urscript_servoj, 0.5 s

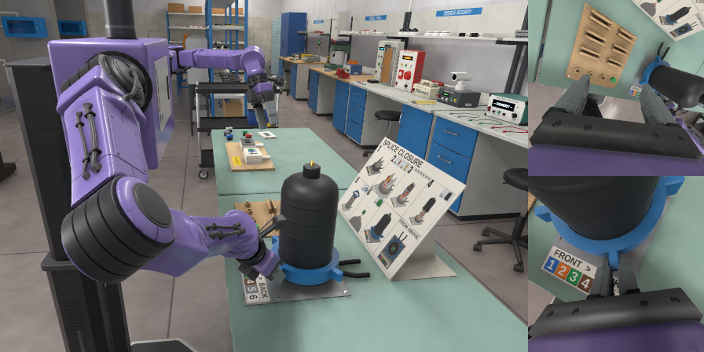R joints 37 70 91 126 0 40 42, 379 -176 47, 49 36 -79, 60 -80 0, 14. L joints 76 91 106 131 76 81 33, 415 272 305, 22 -35 -91, 25 -88 39, 80. Torso joints 835. Base. Camera 250 -860 583, 13 92 -38, 99 -13 2
servoj([0.6413, 1.2293, 1.5874, 2.1937, 0.0009, 0.6958, 0.7365]) # right
rq_move(217) # right
servoj([1.3350, 1.5866, 1.8490, 2.2858, 1.3282, 1.4207, 0.5684]) # left
rq_move(38) # left
set_torso([0.835])
set_base([0.000, 0.000, 0.0000])

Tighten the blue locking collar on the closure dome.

servoj([0.4628, 0.7326, 1.6448, 2.1508, -0.6882, 1.7578, 1.0695]) # right
rq_move(254) # right
servoj([1.3343, 1.5848, 1.8483, 2.2836, 1.3276, 1.4199, 0.5683]) # left
set_base([0.000, 0.000, 0.0004])
